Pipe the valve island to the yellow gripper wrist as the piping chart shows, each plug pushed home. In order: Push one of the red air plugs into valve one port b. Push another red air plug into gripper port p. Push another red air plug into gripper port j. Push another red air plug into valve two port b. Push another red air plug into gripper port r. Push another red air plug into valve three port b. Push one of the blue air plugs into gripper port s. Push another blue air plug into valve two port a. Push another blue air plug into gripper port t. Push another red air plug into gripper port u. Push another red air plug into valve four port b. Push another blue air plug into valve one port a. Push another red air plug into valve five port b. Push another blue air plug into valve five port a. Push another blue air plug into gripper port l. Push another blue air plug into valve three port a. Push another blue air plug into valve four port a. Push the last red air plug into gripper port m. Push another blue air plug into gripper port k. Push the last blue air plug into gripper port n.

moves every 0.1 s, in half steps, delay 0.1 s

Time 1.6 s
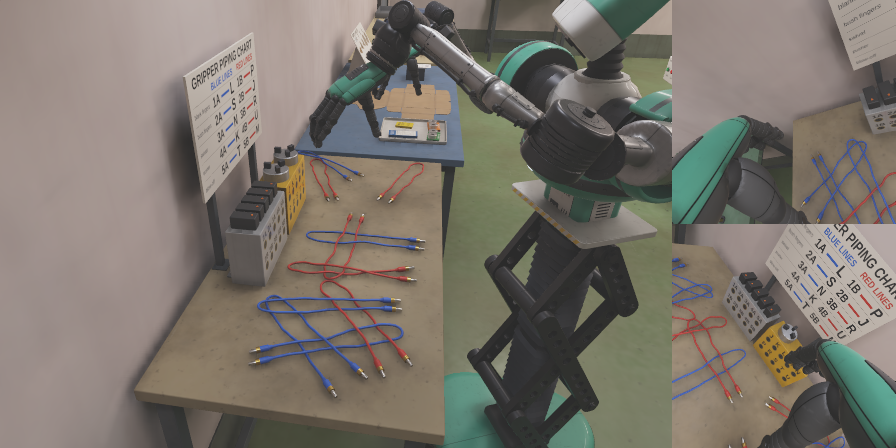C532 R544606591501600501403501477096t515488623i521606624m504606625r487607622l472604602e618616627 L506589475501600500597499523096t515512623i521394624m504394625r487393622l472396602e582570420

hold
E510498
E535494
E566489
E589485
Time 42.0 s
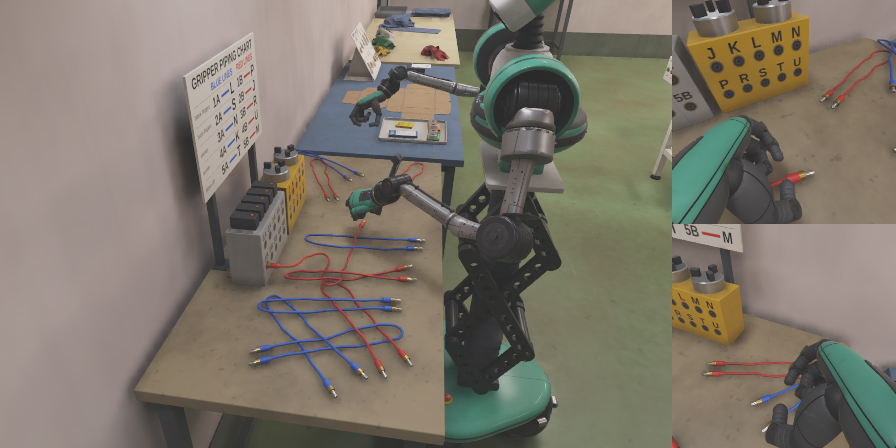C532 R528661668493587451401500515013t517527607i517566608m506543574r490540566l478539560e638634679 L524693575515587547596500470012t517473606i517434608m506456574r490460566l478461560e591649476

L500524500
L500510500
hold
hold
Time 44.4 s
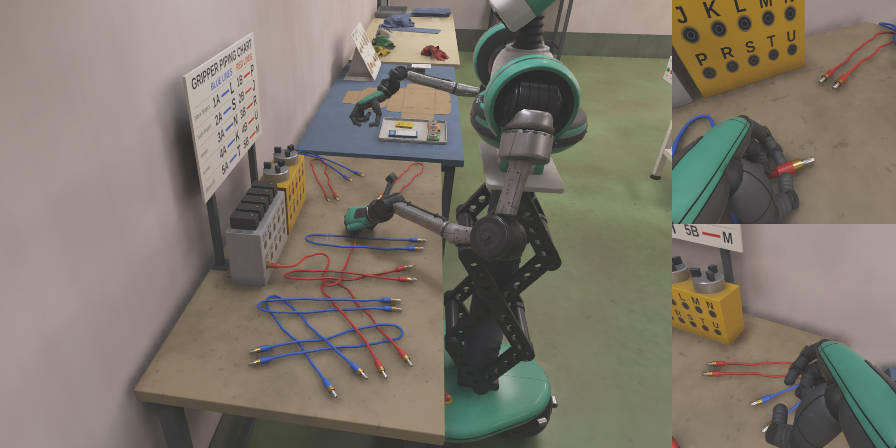C532 R528661668493587451401500515013t517527607i517566608m506543574r490540566l478539560e638634679 L522706578516587547595500469000t518465606i519443608m507456568r491460560l479460555e589652482

L502502500i504521486m500500497r500499497l500499498
L502498500
L502490500m500500497l500499498
L502470500t502481488i504519487m500500497r499499498l500499498
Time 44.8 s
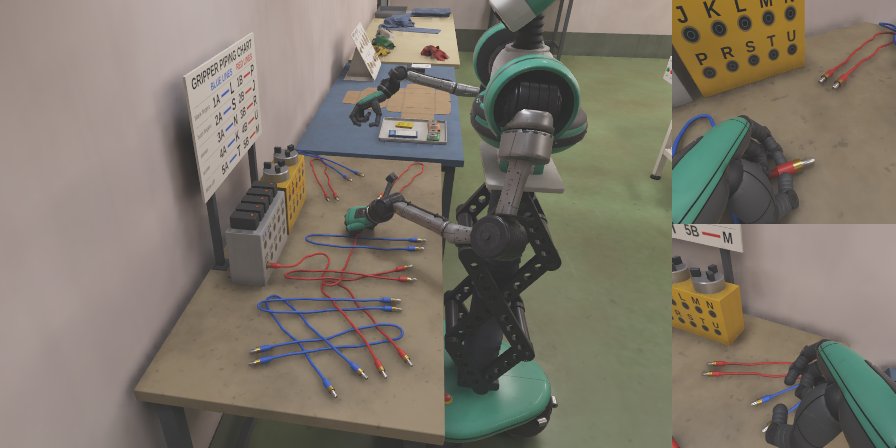C532 R528661668493587451401500515013t518527607i517566608m506543574r490540566l478539560e638634679 L522705578516587547595499469000t518465606i519443608m507456565r491459558l479459552e589652481

L500452500t501485492i503516491
L498436500500498500500t501489495i502512494m500499498r499499498l500499498
L496430501500494500500t501490495i502511494r500499499l500500499
L491440498500484500500t501489494i502512493r500498499e500500502
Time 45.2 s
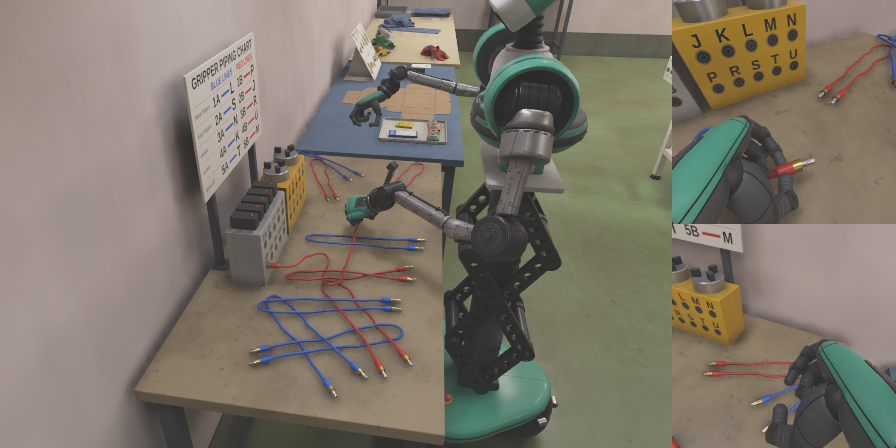C532 R528661668493587451401500515013t517527607i517566608m506543574r490540566l478539560e638634679 L522693578515587548596500471001t518465606i518443609m507455562r490458556l478458551e589651480

L487456496500472498500t501486492i503514491
L481476495500462498500t502484491i504516490r500499500
L475490495500452498500t502486492i503514491
L473494495500448500500t502484491i503516490
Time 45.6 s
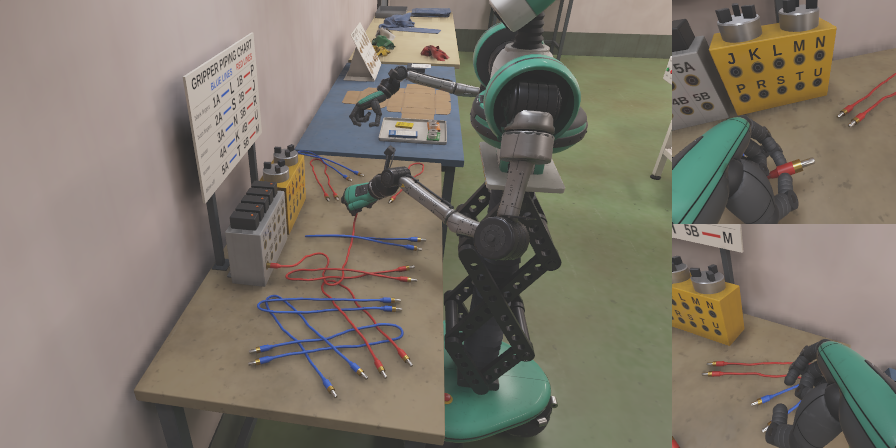C532 R528661668493587451401500515013t517527607i517566608m506543574r490540566l478539560e638634679 L517687577503586550600498497001t518465606i518443608m507455562r490457555l478458550e594655486

L475496495500448500500t502482489i504518488
L475496495500448498500t503480488i504520487
L473496495500448498500t503478486i504521485e515520570
L473496495500448498500e499512561
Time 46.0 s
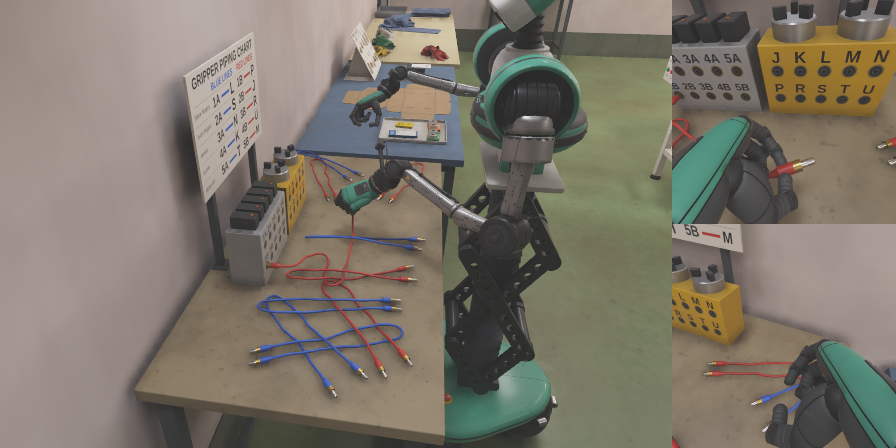C532 R528661668493587451401500515013t517527607i517566608m506543574r490540566l478539560e638634679 L510686575483586547592497539001t517465606i519443608m507455562r490457555l478458550e599660500

L473496497500448498500e478506547
L473496497498448498500e460500538
L473496495498448500500e450496536
L473496495500448500500e445490535
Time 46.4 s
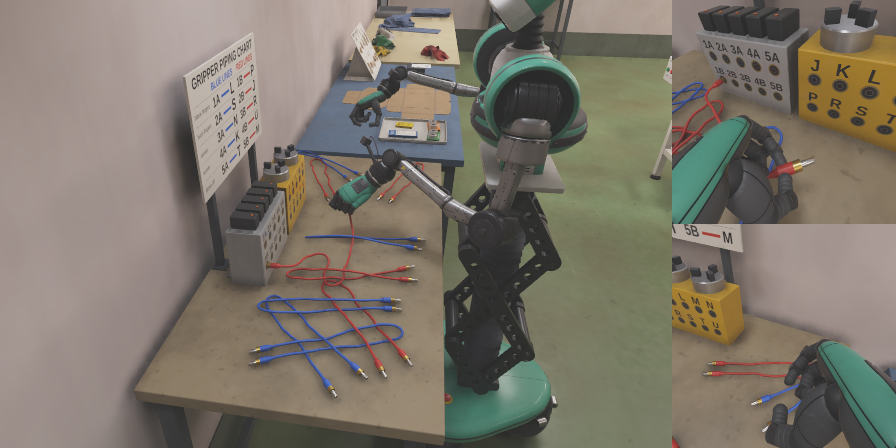C532 R528661668493587451401500515013t517527607i517566608m506543574r490540566l478539560e638634679 L504685574468587539574497567001t517465606i519443608m507455562r490457555l478458550e592660508

L473496495502448498500e447488541
L471494495502448498500e457488555
L471494495500448498500e468488567
L471494497500450500500e471484571
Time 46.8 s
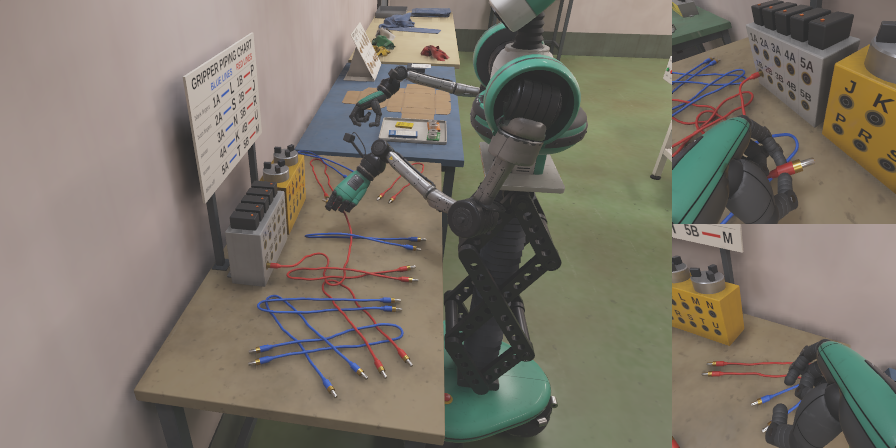C532 R528661668493587451401500515013t517527607i517566608m506543574r490540566l478539560e638634679 L497684572456587523539496592001t517465606i519443608m507455562r490457555l478458550e583658519

L469498500500454500500e460478558
L462506501500464498500t503480488i504519487e447472543
L452514503502474498500t504479487i505520486e443466531
L447522508502486500500t504478486i505521485e443464519
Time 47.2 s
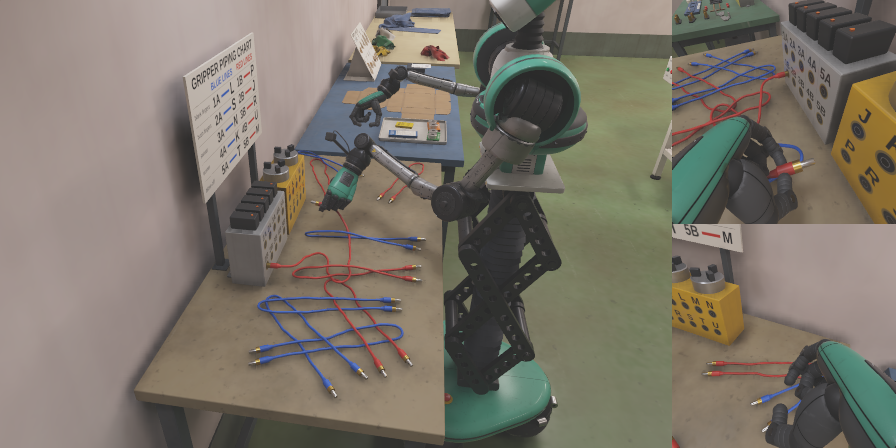C532 R528661668493587451401500515013t517527607i517566608m506543574r490540566l478539560e638634679 L489686572452587512517495598001t517465606i519443608m507455562r490457555l478458550e573652529

L449530510e445464510
L461538507e456472504
L474538503500500500500e470480504
L486530501e482486503
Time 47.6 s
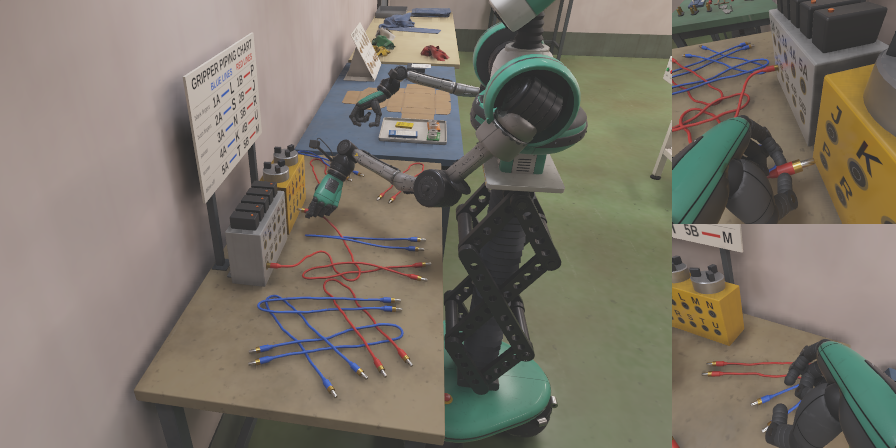C532 R528661668493587451401500515013t517527607i517566608m506543574r490540566l478539560e638634679 L480693573451587511514495599001t517465606i518443608m507455562r490457555l478458550e564646531

L492518501e488492500
L496508501
Lt504482490i504517489
Lt503487493i503513492m500499499r500499499l500500499
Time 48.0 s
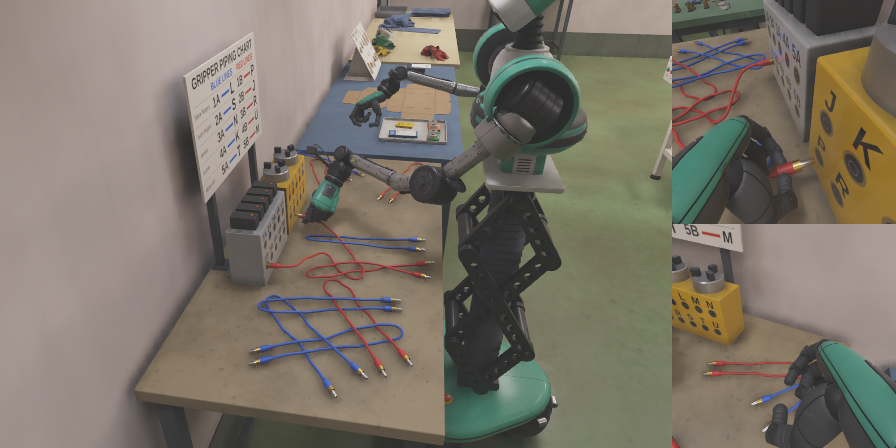C532 R528661668493587451401500515013t517527607i517566608m506543574r490540566l478539560e638634679 L479696573451587511515495599001t517465606i518443608m507455562r490457555l478458550e562645531

Lt502490495i502511494
hold
Lm500500501r500500501l501500501
hold
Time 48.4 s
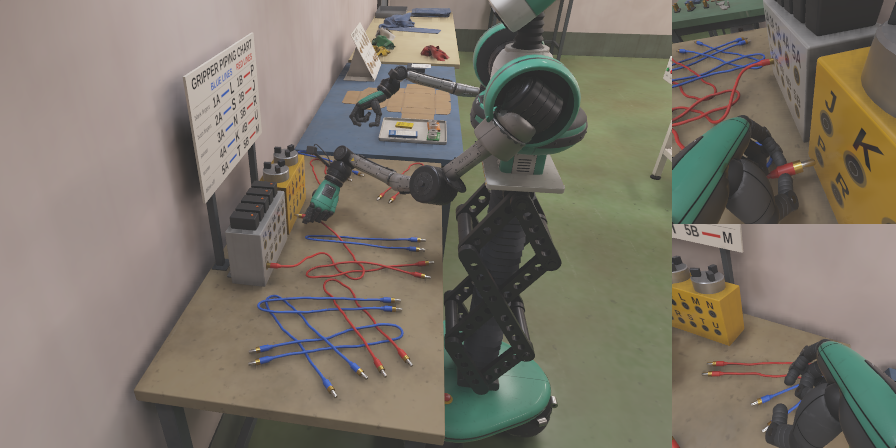C532 R528661668493587451401500515013t517527607i517566608m506543574r490540566l478539560e638634679 L479696573451587511515495599002t517466606i518443608m507454561r490456555l478458550e562645531

hold
hold
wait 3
L500500498499498496500
L500500498499494492500e487486507
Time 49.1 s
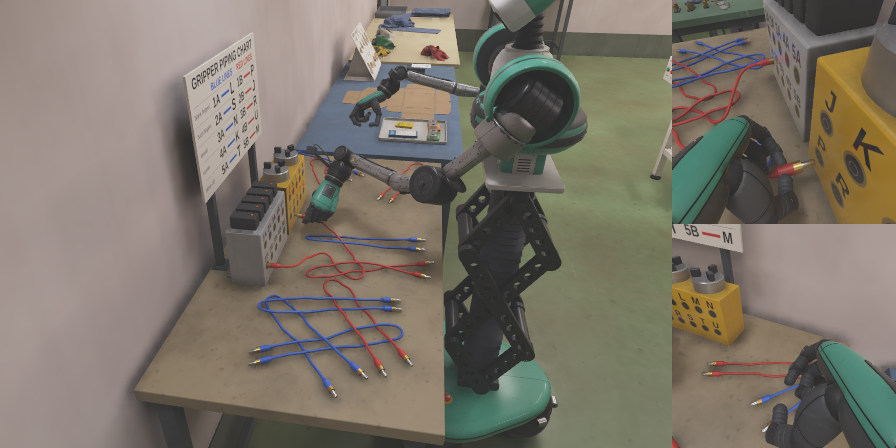C532 R528661668493587451401500515013t517527607i517566608m506543574r490540566l478539560e638634679 L479696573451587511514495599002t517466606i518443608m507454562r490456556l478458551e562644531

L497500496499494492500
L495500497500494492500
hold
L500498500500498498500
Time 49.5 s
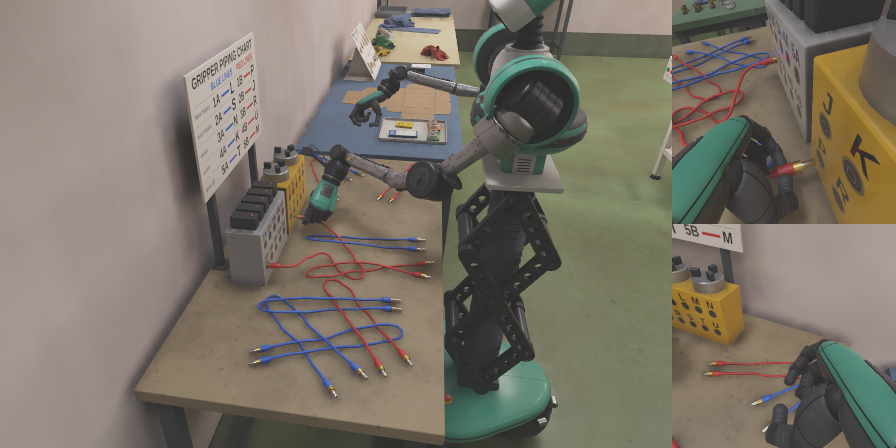C532 R528661668493587451401500515013t517527607i517566608m506543574r490540566l478539560e638634679 L479696573456590509510495599002t517466606i519443608m507454562r490456556l478458551e559642533

hold
hold
hold
hold
L496500501e491492496
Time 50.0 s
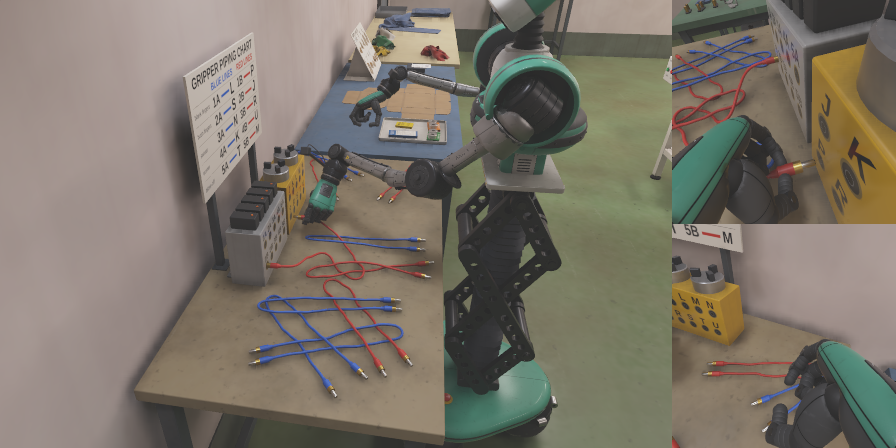C532 R528661668493587451401500515013t517527607i517566608m506543574r490540566l478539560e638634679 L479696573456590509510495599002t517466606i519443608m507454562r490456556l478458551e559642533

L492500500e485486497
L486498501500498502500t503487494e485482505
L482498503500496502500t503489495e486482513
L485498505500496502500e486482515
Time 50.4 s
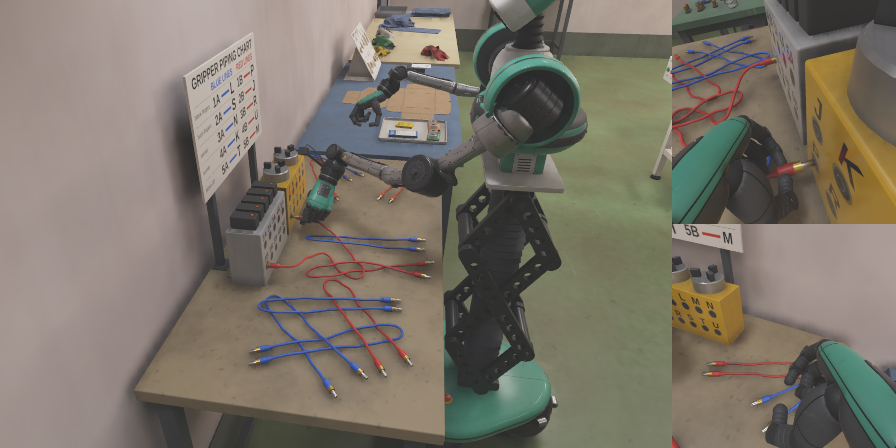C532 R528661668493587451401500515013t517527607i517566608m506543574r490540566l478539560e638634679 L476696573455589508508495600002t517466606i519443608m507454562r490456556l478458551e556638534

L488496502500494502500t503488494i502512493e490484512
Lt503485493i503514492e493488507
Lt504483491i502516490
Lt502481489i500518488
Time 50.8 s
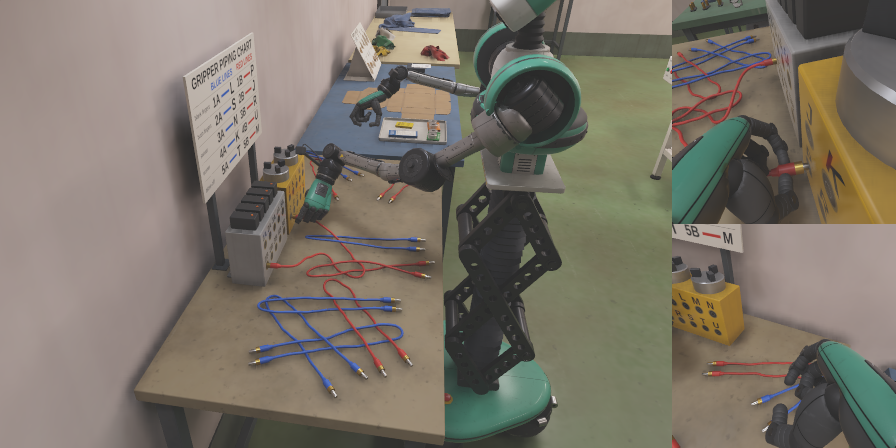C532 R528661668493587451401500515013t518527607i517566608m506543574r490540566l478539560e638634679 L475696573454589507506495600002t517466607i519444608m507454562r490456556l478458551e555636536

Lt504479487i504520486
Lt504477486i505521485
Lt504479487i505520486
L492500501500498500500t503483491i503516490m500500499r499500499l500500499
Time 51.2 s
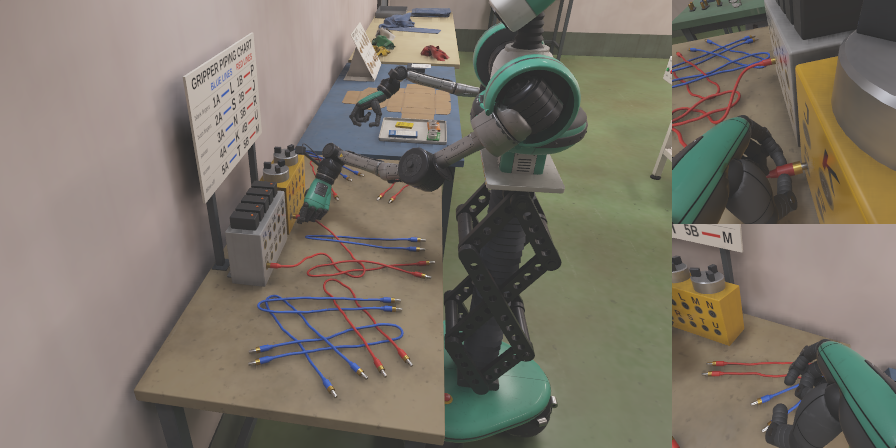C532 R528661668493587451401500515013t517527607i517566608m506543574r490540566l478539560e638634679 L474696573454589507506495600001t516466606i518444608m507454562r490456556l478458551e555636536

L484498503500496500500t503488493i503512493r499500498
L475498507500496500500r500500499
L469498508500496502500t504485492i503514491e483456540
L473498507t505483491i503516490m500500501r500500501l500500501e482462532
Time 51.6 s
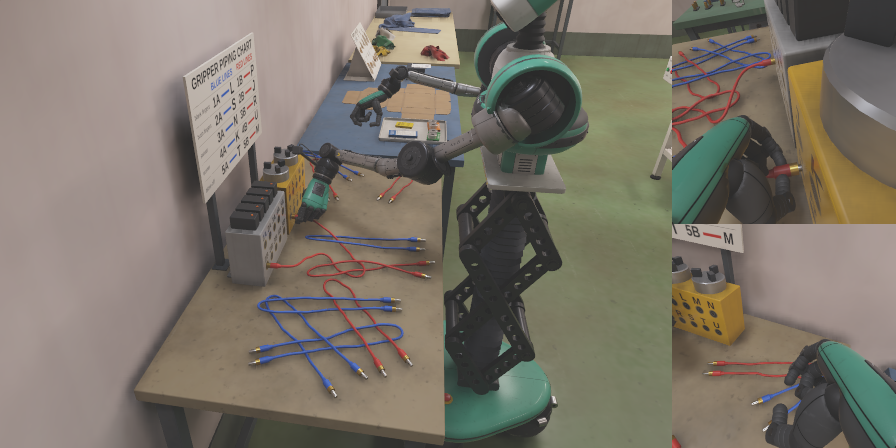C532 R529660668493587451401500515013t517527607i517566608m506543574r490540566l478539560e638634679 L472696574454589505503495600001t515465606i518443608m507454561r490456555l478458550e553631541

L482496503500498500500t505481490i504518488e489476516
L494496501t506480488i504520486e497496494
L504496497500504500500t506479487i504521485e497514474
L510496498500506500500e497518464
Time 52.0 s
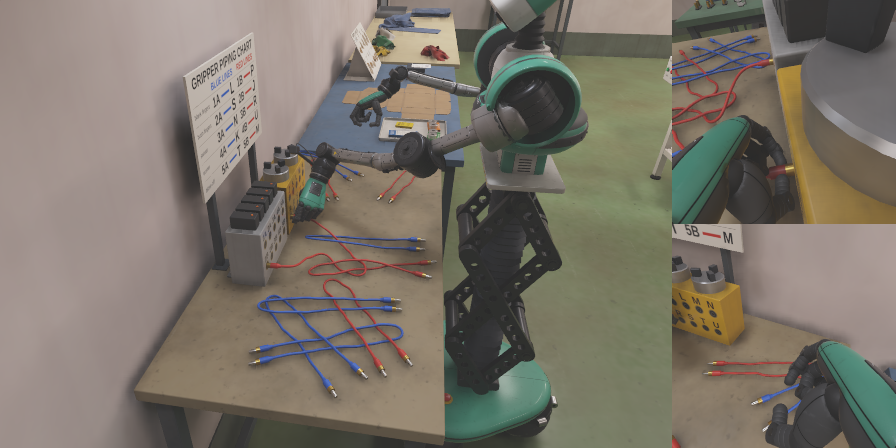C532 R529661668493587451401500515013t517527607i517566608m506543574r490540566l478539560e638634679 L471696574454588505503495600001t515465606i519444608m507454562r490456556l478458551e552630540

L512498498500506500500e498514468
L512498498t505478486e498508480
hold
hold
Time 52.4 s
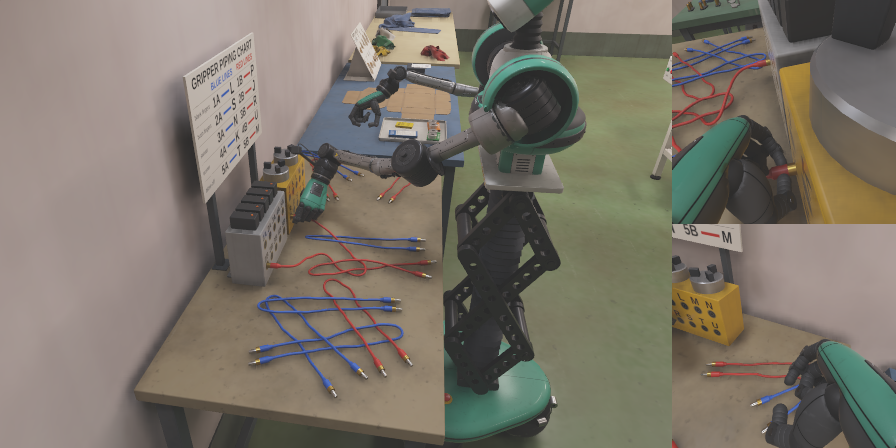C532 R528661668493587451401500515013t517527607i517566608m506543574r490540566l478539560e638634679 L472696574454589507505495600001t516465606i519444608m507454562r490456556l478458551e551632536

hold
Lt504479487i504519487
Lt502490495i502509495
Lt500501500i500501500
Li500499500
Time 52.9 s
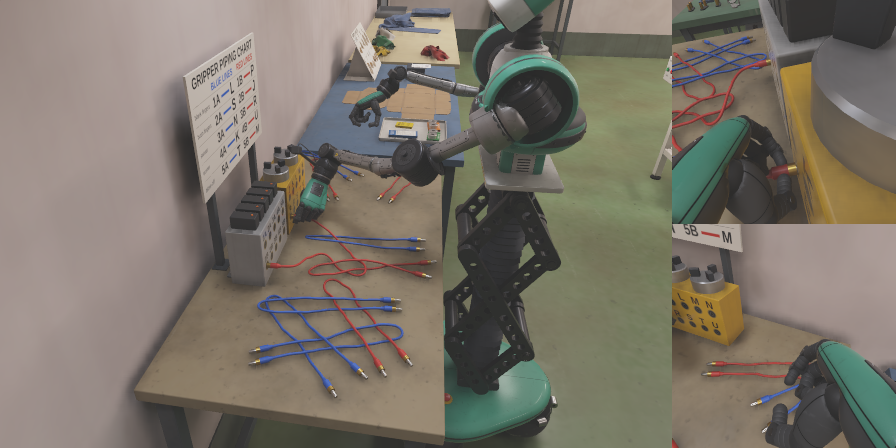C532 R528661668493587451401500515013t517527607i517566608m506543574r490540566l478539560e638634679 L472696574454589507505495600002t516466607i520443609m507454562r490456556l478458551e551632536

Lt500502500i499499499
Lt499502500i499499499
Lt499504500i499497499
Lt500505499i499493499m500501505r500502503l501502503
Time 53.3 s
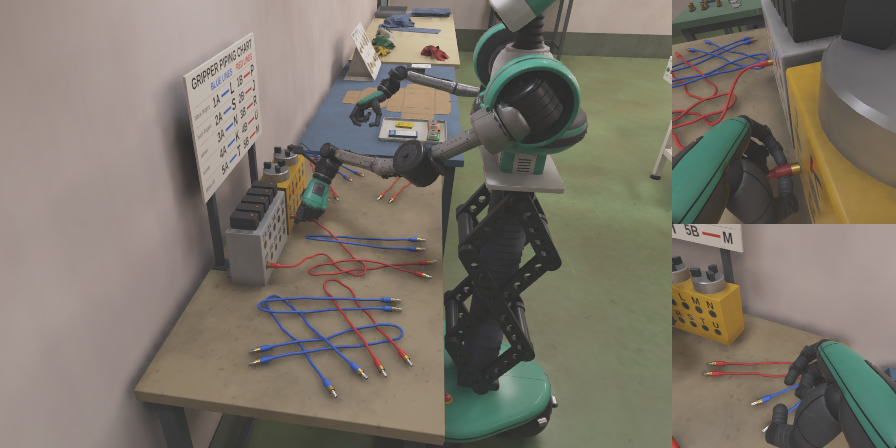C532 R528661668493587451401500515013t517527607i517566608m506543574r490540566l478539560e638634679 L473696573454589507505495600007t516469607i518441608m507454562r490456556l478458551e551632536

Lt501502499m500501506r500504504l501503505
Lt502499500i500497500m500500506r500501504l501501503
Lt501498500m500500506r500501503l501501505
L502498500i500501500m500501505e495496495
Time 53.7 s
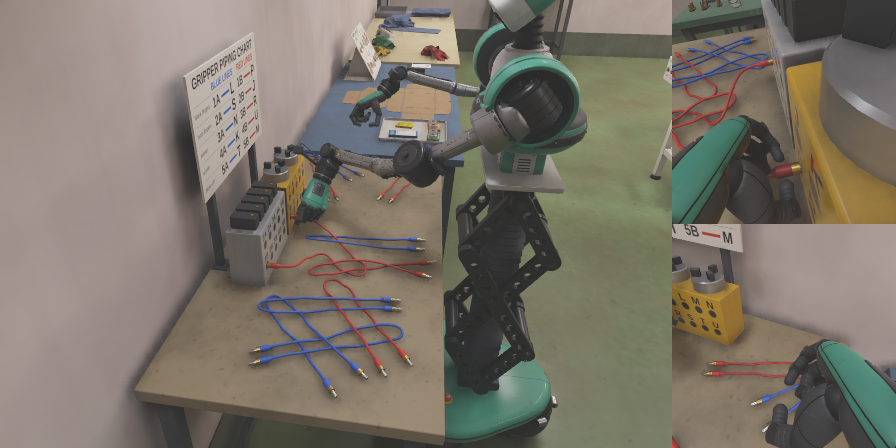C532 R528661668493587451401500515013t517527607i517566608m506543574r490540566l478539560e638634679 L473696573454589507505495600011t517471607i518435608m507455569r490459560l478460555e551632536

L502498500500502500500m500501504r500499504l500501504e492494491
L506494499500506500500r500499503l500500502e496504478
L514488497500510502500m500500501r500500502e503518463
L527478493501518506500r500500502l501500501
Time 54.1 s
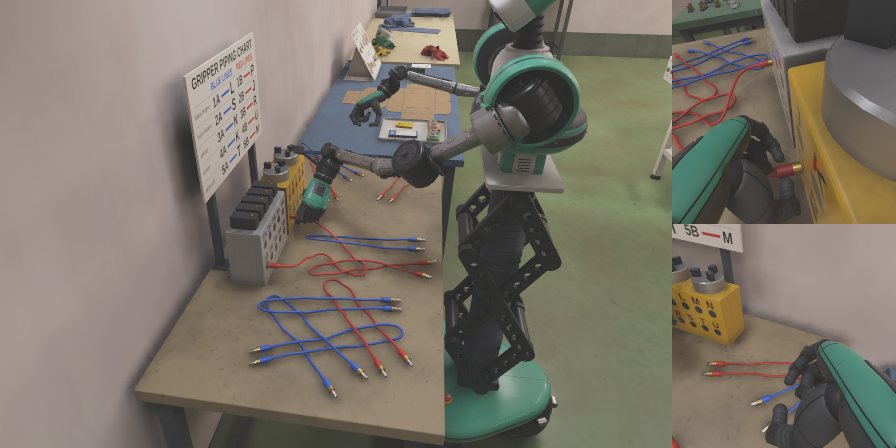C532 R528661668493587451401500515013t517527607i517566608m506543574r490540566l478539560e638634679 L474695573454588508509495599009t517470606i518436608m507456574r490459564l478461559e551633531

L542464488501528508500t500501500i499499500r500501501
L554458482502540510500t500503500i499498500r500501501
L559460479501548508500r500501501
L556468473501554506500
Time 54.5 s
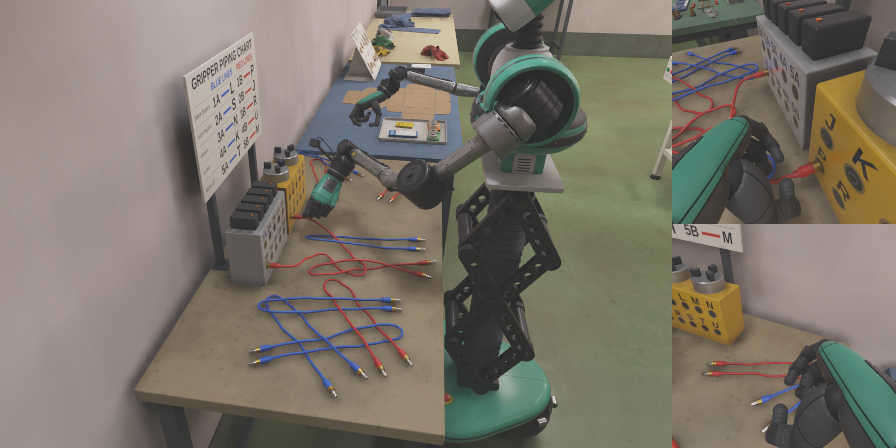C532 R528661668493587451401500515013t517527607i517566608m506543574r490540566l478539560e638634679 L485686571453585522536495593012t517472606i517434608m507456574r490460565l479461560e553639508

L549478468500558502500
L544486463498558500500e518472381
L540488462498558498500e521460386
L538490462498560498500e526452391
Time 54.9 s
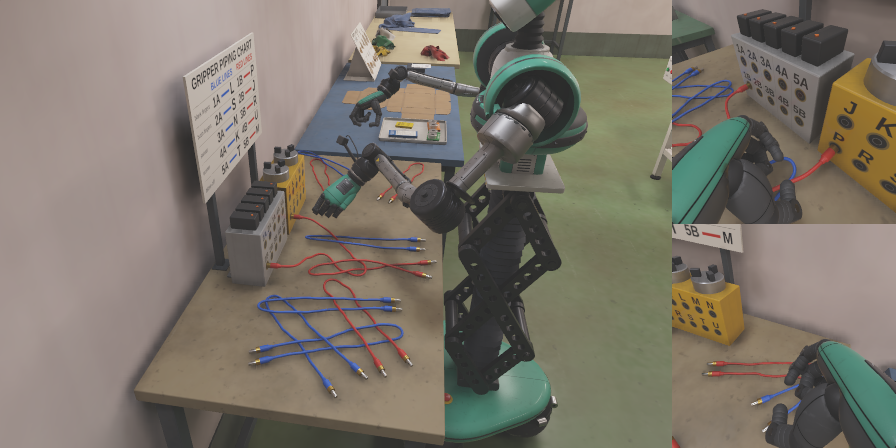C532 R528661668493587451401500515013t517527607i517566608m506543574r490540566l478539560e638634679 L494683565463585538567496574013t517473606i517434608m507456574r490460566l479461560e558634484

L540490464500560498500e532446398
L540490462500558500500e533440406
L540488462498558500500
L538490462498560500500
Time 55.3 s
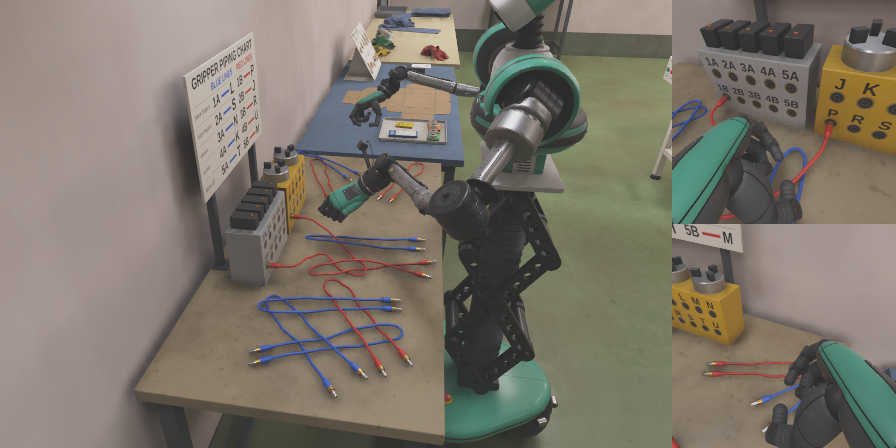C532 R528661668493587451401500515013t517527607i517566608m506543574r490540566l478539560e638634679 L504680557485586549594497535013t517473606i517434608m507456574r490460566l479461560e565622464

L538490462498560500500
L538490462498560500500
L538490464498560500500
L536490465498558500500
